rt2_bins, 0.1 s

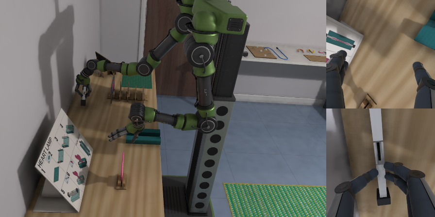R 688 -347 60, 0 0 -100, -99 -12 0, 10, tips 0 -13 143, 12 14 146, -12 14 145. L 398 165 99, 56 -14 -82, -78 -43 -46, 126, tips 0 75 145, 12 -74 147, -12 -74 147. Base. Camera 345 1438 1098, -10 -85 -53, -99 5 10

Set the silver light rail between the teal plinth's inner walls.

0 128 128 135 128 128 128 255 128 128 128 128 128 128 128 128 128 128 128 128 128 128 128 0 128 128 128 128 128 128 128 128 128 128 128 128
